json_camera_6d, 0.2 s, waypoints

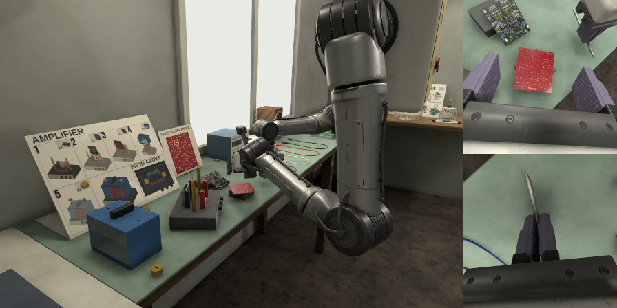R 127 77 1188, 0 96 29, -81 17 -56, 5. L 43 44 1010, -14 26 95, 99 -5 16, 94. Base. Camera 1209, 0 -96 -29
{"right": {"position": [0.127, 0.077, 1.188], "rotation": [0.584, 0.231, -0.778, -0.812, 0.169, -0.559], "gripper": 0.005}, "left": {"position": [0.043, 0.044, 1.010], "rotation": [-0.089, -0.964, 0.249, 0.985, -0.049, 0.163], "gripper": 0.094}, "base": [0.000, 0.000, 0.000]}

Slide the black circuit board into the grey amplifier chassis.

{"right": {"position": [0.127, 0.098, 1.194], "rotation": [0.589, 0.235, -0.773, -0.808, 0.175, -0.562], "gripper": 0.000}, "left": {"position": [0.043, 0.044, 1.010], "rotation": [-0.088, -0.965, 0.247, 0.985, -0.049, 0.163], "gripper": 0.094}, "base": [0.000, 0.000, 0.000]}
